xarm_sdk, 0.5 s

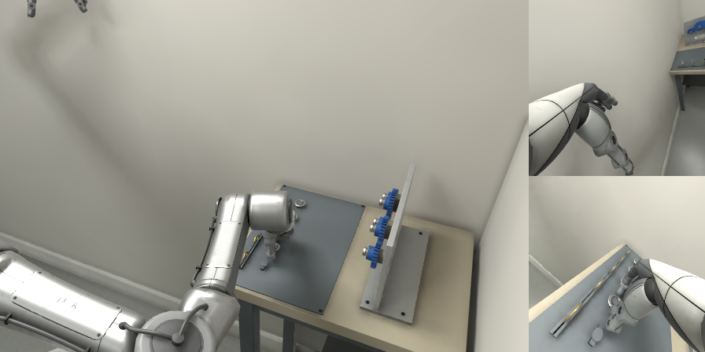R 673 -216 11, 0 1 -100, 69 73 0, 11, tips 16 31 122, 18 69 123, 7 47 75, -11 44 67. L 396 404 451, 0 0 -100, -100 0 0, 104, tips 9 10 133, 25 -112 135, 6 -113 135, -11 -113 131. Base. Camera 280 -862 758, 40 71 -58, 87 -49 0
right.set_servo_cartesian([673.4, -216.2, 11.0, 179.7, -0.3, 136.6])
right.set_gripper_position(87)
right.move_thumb(16.5, 31.0, 121.9)
right.move_index(18.1, 69.0, 123.2)
right.move_middle(6.7, 46.8, 74.7)
right.move_ring(-10.8, 44.2, 66.7)
left.set_servo_cartesian([395.6, 404.2, 450.6, 179.9, -0.1, -90.0])
left.set_gripper_position(850)
left.move_thumb(8.8, 10.0, 133.1)
left.move_index(24.9, -112.4, 134.9)
left.move_middle(6.5, -112.6, 135.3)
left.move_ring(-11.4, -113.3, 131.3)
base.move(0.0, 0.0, 0.0)

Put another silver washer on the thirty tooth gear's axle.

right.set_servo_cartesian([675.2, -218.3, 25.3, 181.2, 2.5, 137.2])
right.set_gripper_position(0)
right.move_thumb(17.5, 41.1, 119.7)
right.move_index(19.3, 60.0, 120.0)
right.move_middle(6.7, 48.1, 70.7)
right.move_ring(-10.8, 45.8, 62.0)
left.set_servo_cartesian([395.7, 404.0, 450.7, 179.9, 0.0, -90.0])
left.move_thumb(8.8, 9.9, 133.1)
